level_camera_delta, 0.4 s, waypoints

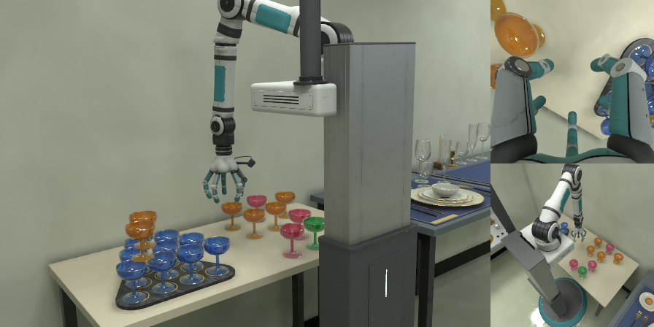R -86 461 1699, 0 100 0, -90 0 -43, 100, tips 0 -58 146, 55 -18 146, 34 47 146, -34 47 146, -56 -18 146. Base. Camera 1398, -1 20 98, 100 3 0

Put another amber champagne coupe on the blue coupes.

R600569604500500500501t500500500i500500500m500500500r500500500l500500500 B500500500
